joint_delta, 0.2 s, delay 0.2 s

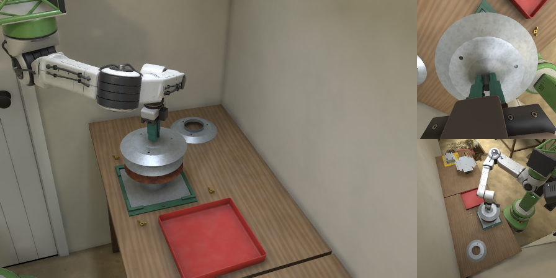R joints 84 101 -108 124 -91 69 -84, 626 -151 218, 0 0 -100, -85 -53 0, 15. Torso joints 557. Base. Camera 5 -1141 1044, 54 61 -58, 78 -63 6

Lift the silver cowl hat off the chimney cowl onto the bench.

R452515539393571533431485 B500500500
